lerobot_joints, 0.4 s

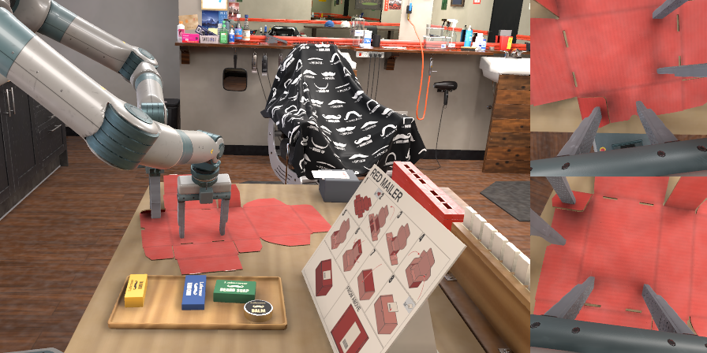R joints 52 29 -84 87 66 -63 -34, 567 -79 17, 0 28 -96, 100 1 0, 95. L joints 61 22 -101 105 57 -74 90, 452 28 44, 0 -6 -100, 1 -100 6, 70. Torso joints 865. Base. Camera 397 -1376 594, 24 92 -31, 97 -24 3
{"right_j1.pos": 52.2, "right_j2.pos": 28.6, "right_j3.pos": -83.6, "right_j4.pos": 86.5, "right_j5.pos": 66.5, "right_j6.pos": -62.5, "right_j7.pos": -33.7, "right_grip.pos": 74, "left_j1.pos": 60.7, "left_j2.pos": 21.7, "left_j3.pos": -101.4, "left_j4.pos": 105.1, "left_j5.pos": 57.3, "left_j6.pos": -74.0, "left_j7.pos": 90.3, "left_grip.pos": 54, "t1.pos": 864.9, "forward.pos": 0.0, "left.pos": 0.0, "turn_left.pos": 0.0}

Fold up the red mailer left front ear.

{"right_j1.pos": 51.3, "right_j2.pos": 27.9, "right_j3.pos": -84.0, "right_j4.pos": 84.5, "right_j5.pos": 66.2, "right_j6.pos": -61.4, "right_j7.pos": -34.7, "right_grip.pos": 75, "left_j1.pos": 62.7, "left_j2.pos": 24.3, "left_j3.pos": -101.0, "left_j4.pos": 109.0, "left_j5.pos": 58.5, "left_j6.pos": -74.3, "left_j7.pos": 90.6, "left_grip.pos": 54, "t1.pos": 864.1, "forward.pos": 0.1, "left.pos": 0.4, "turn_left.pos": 0.0}
